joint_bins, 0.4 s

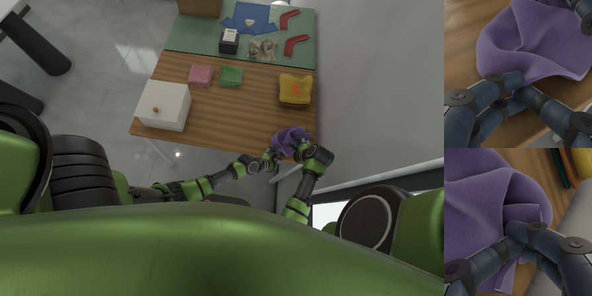R joints 21 -14 108 14 -81 -2, 490 -327 57, 80 -12 -59, 52 -36 78, 0, tips 0 -2 143, 12 -2 144, -12 5 147. L joints -53 0 78 44 -28 52, 432 -218 23, 75 -40 -53, -55 -82 -17, 0, tips 0 7 145, 12 -3 147, -12 1 146. Torso joints 672. Base. Camera 87 7 871, 35 5 -93, 15 -99 0

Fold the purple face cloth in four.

128 128 128 128 128 128 0 128 128 128 128 128 128 128 128 128 126 129 127 126 129 130 1 128 128 128 128 128 128 128 128 129 128 128 128 128
